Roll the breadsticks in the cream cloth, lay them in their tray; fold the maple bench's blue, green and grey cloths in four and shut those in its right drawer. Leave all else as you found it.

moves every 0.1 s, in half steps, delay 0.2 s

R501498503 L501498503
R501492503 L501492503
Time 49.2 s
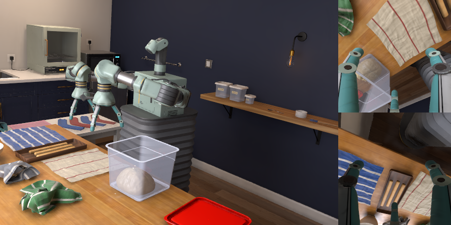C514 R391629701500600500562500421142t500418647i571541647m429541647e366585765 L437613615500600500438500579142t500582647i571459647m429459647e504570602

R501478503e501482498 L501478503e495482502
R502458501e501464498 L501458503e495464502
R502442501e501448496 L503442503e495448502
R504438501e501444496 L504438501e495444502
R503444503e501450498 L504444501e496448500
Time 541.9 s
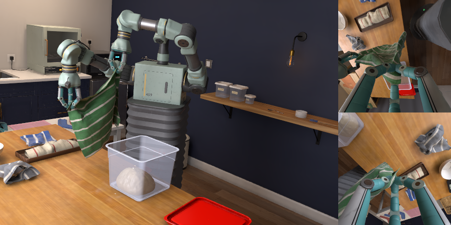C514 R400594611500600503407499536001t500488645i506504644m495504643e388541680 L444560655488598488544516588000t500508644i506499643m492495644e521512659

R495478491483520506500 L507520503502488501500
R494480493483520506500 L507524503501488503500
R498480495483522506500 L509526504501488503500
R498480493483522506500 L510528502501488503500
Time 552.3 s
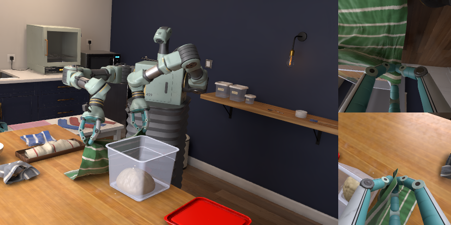C514 R429624581496583444428537559001t500488645i506503644m495504643e388573671 L480624632522589459530533589000t500508644i506499643m492495644e524534641

R504534501 L504536501493500495500
R504534501498498493500 L503534503495498496500
R503532503498498495500 L500534504495500496500
R499532504498498495500 L500534504495500496500
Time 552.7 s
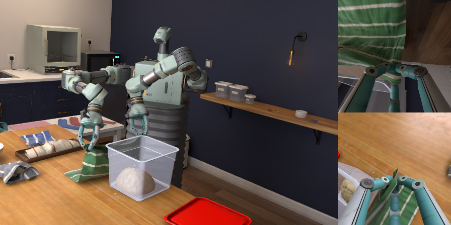C514 R429631581500582443429541558001t500488645i506503644m495504643e387578672 L480630632525586456531536588000t500508644i506499643m492495644e519538641

R497532507498498495500 L497532507495500496500
R494530510498498495500 L496530511
R490530513500498496500 L493530512497500497500
R490528513500498496500 L492530514497500497500
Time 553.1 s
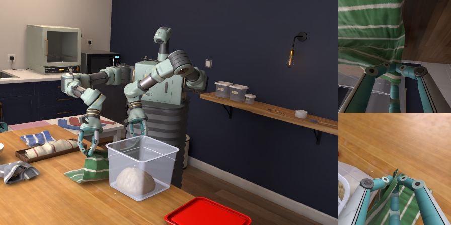C514 R428636581504582442430543557001t500488645i506503644m495504643e385583673 L480636633527585454531537587000t500508644i506499643m492495644e514542641

R490528515500498496500 L490530515497500497500
R487526516500498496500 L489528517496500499500
R487526516498498495500 L488526519496500499500
R489526517 L488526519496500499500
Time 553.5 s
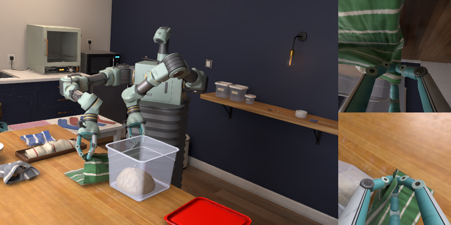C514 R426641583506581442431545556001t500488645i506503644m495504643e383586676 L478641635529583453532538587000t500508644i506499643m492495644e509546642

R486524518500498496500 L486526518497500497500e470534505
R486524520500500496500 L486524518497500497500e473542502
R483524521500500496500 L486524520497498497500e477548499
R483524521500500496500 L482524523497498497500e473544504
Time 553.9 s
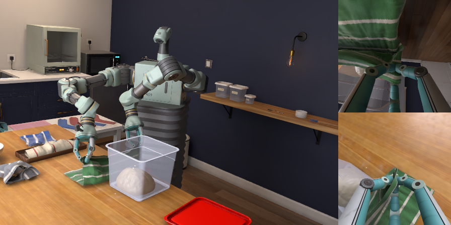C514 R424646585509581442431547555000t500488645i506504644m495504643e380590679 L475646637530582451533539586000t500508644i506499643m492495644e504551643

R480522522500498496500 L482524525496500499500e475548503
R482520523 L482524525494500498500e474548505
R482520523499498497500 L482522523e476544506
R485518522499498497500 L485518522497500497500e475538509
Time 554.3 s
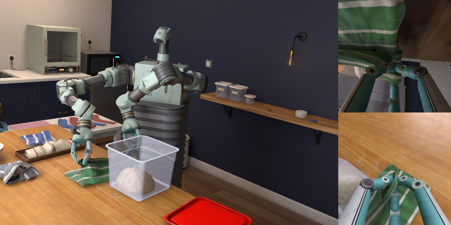C514 R420650588511581442432549555000t500488645i506504644m495504643e377593683 L472650640532581450533540586000t500508644i506499643m492495644e500558643

R486514518 L489514517e482526508
R490510515499500497500 L490512513e484526507
L494506509498500499500e496518500
R498502506 Le498512499
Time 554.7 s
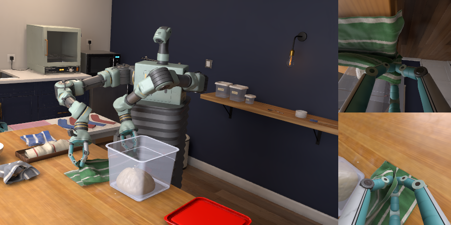C514 R417653591513580442433550554000t500488645i506504644m495504643e375595686 L469653643533579449533541585000t500508644i506499643m492495644e496563645

hold
hold
hold
hold
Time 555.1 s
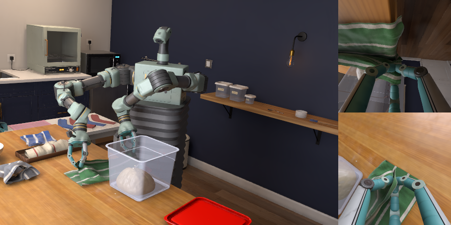C514 R417654592514580441433551554000t500488645i506504644m495504643e374595687 L469654644534579449534541585000t500508644i506499643m492495644e496564645

R498500506498500499500 L499502508
R493506512 L493508512498500499500
R486512518497498497500 L488514519e480526512
R481514520498498495500 L483518521497500497500e478538513
R479516522498498495500 L482520525497500497500e474542516
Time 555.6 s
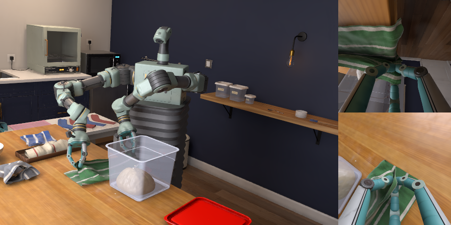C514 R415655593514579441433552554000t500488645i506504644m495504643e373596689 L468655645534579448534541585000t500508644i506499643m492495644e494566646

R480516522498498495500 L482520525497500497500
R483516521498498495500 L485520522496500499500
R486516520 L486518520e481534514
R487514516 L486516518498500499500e488540508
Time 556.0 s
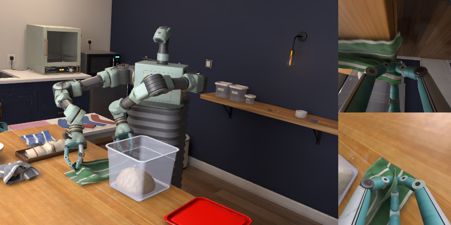C514 R412659596517578440434555552000t500488645i505504644m495504643e370598693 L464659649535577447534542584000t500508644i506499643m492495644e490571649

R490512515499500497500e497512507 L487514516498500499500e494546504
R491510512e496510511 L490512513498500499500e497544503
R494506510499498497500 L494510510e499536502
R497504507 L499506508e499526502
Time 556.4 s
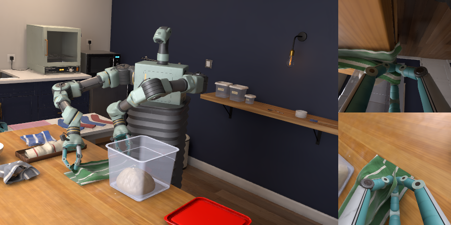C514 R409661598519578440435556552000t500488645i505504644m495504643e369599696 L462661651536576446535543584000t500508644i506499643m492495644e489577650

hold
hold
hold
hold
